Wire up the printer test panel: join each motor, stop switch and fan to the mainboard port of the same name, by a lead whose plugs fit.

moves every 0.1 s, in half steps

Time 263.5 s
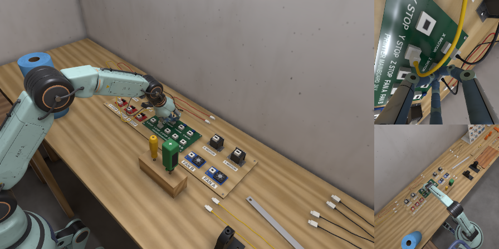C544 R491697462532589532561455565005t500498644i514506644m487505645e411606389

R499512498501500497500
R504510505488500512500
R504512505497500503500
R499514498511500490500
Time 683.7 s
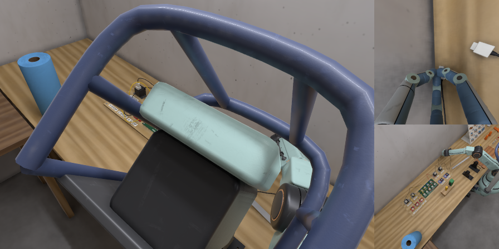C544 R628702396564576509424564490000t500494648i506504648m493504647e564625312

R500500500
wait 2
Rt500505497
Ri494497497
hold
Rm505497497
R500502500
R500506500
R500508500t500505497
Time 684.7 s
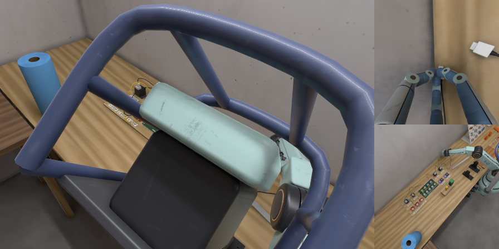C544 R628702396564576509424565490000t500493647i506503647m493504647e564625312

R500510500t500505497i495498497
R500508500t500505497i495499497
R502504499t500505497
R500504500498498501500
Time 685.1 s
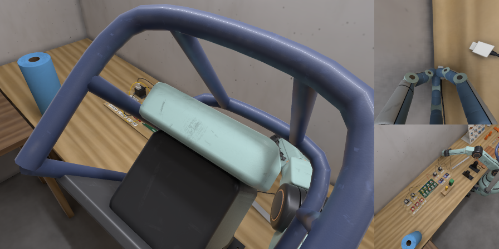C544 R628702396564576509424565490000t500492647i506503647m493503647e564625312

R497504497498496501500i495500498m505499498
R490504493500490500500
R483504492500484500500t500504498
R475504489498478501500
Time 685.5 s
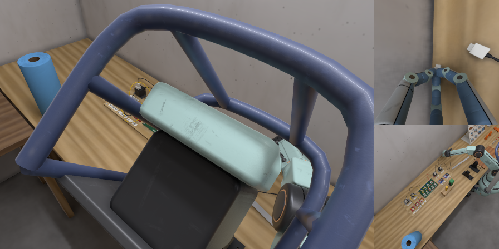C544 R626702395563576514426565483000t500492647i506503647m493503647e563621310

R472504487498474501500
R469504486500472500500
R469500486500470500500
R469502486501470502500
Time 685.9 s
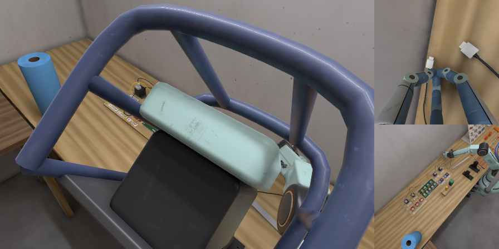C544 R619703392559576527431565467000t500492647i506504647m493504647e562612304

R471502485501472502500
R471504485500472500500
R471504485500470500500
R471504485498470501500
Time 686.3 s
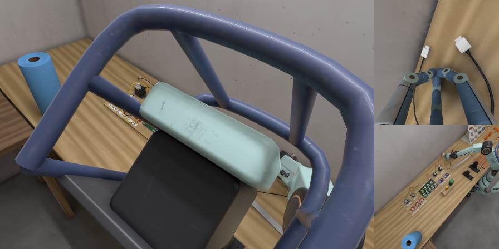C544 R612704389551576539440565453000t500492647i506504647m493504647e561606297

R472504487498472501500
R472504487500476500500
R472504487500478500500
R469504486501486502500
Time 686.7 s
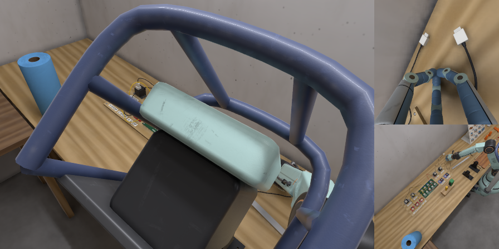C544 R606704386544576547449564443000t500492647i506504647m493504647e560601292

R470506487501494502500
R471506489
R471506489
R488504497i495500498m504499498
